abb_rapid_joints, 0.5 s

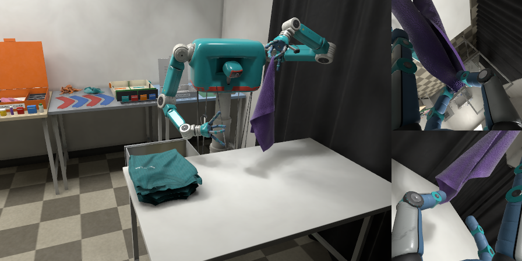R joints -6 19 -25 88 131 -54 -28, 339 -79 1013, 34 92 19, 94 -34 0, 45, tips 0 -29 123, 95 0 110, 0 29 123, -96 0 109. L joints 75 63 -33 126 88 -75 -66, 420 119 1409, 48 -57 -67, 82 57 10, 0, tips 0 8 120, 83 0 119, 0 -3 118, -75 0 122. Torso joints 656. Base. Camera 1773 -472 1615, -91 15 -39, 15 99 3
T_ROB_R: MoveAbsJ [-5.7,18.8,-25.4,87.8,131.3,-54.0,-28.2], vmax, fine, tool0;
T_ROB_R: g_MoveTo 44.5;
T_ROB_R: Set_thumb [0.0,-29.0,122.9];
T_ROB_R: Set_index [95.1,0.0,109.6];
T_ROB_R: Set_middle [0.0,28.9,123.3];
T_ROB_R: Set_ring [-96.2,0.0,108.5];
T_ROB_L: MoveAbsJ [74.8,62.8,-32.7,126.0,87.8,-75.0,-65.9], vmax, fine, tool0;
T_ROB_L: g_MoveTo 0.0;
T_ROB_L: Set_thumb [0.0,8.4,120.4];
T_ROB_L: Set_index [83.2,0.0,118.7];
T_ROB_L: Set_middle [0.0,-2.8,118.4];
T_ROB_L: Set_ring [-75.1,0.0,121.9];
Set_torso [655.7];
Set_base [0.0,0.0,0.0];

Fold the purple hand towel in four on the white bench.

T_ROB_R: MoveAbsJ [-4.3,17.7,-25.7,85.9,131.3,-54.4,-28.4], vmax, fine, tool0;
T_ROB_R: g_MoveTo 46.5;
T_ROB_R: Set_thumb [0.0,-30.0,122.9];
T_ROB_R: Set_index [96.4,0.0,108.9];
T_ROB_R: Set_middle [0.0,29.9,123.3];
T_ROB_R: Set_ring [-95.8,0.0,108.6];
T_ROB_L: MoveAbsJ [74.8,62.8,-32.7,126.0,87.8,-74.9,-66.0], vmax, fine, tool0;
T_ROB_L: Set_thumb [0.0,-8.1,107.9];
T_ROB_L: Set_index [85.4,0.0,116.9];
T_ROB_L: Set_middle [0.0,18.8,100.0];
T_ROB_L: Set_ring [-75.0,0.0,121.9];
Set_base [-0.1,0.0,0.0];
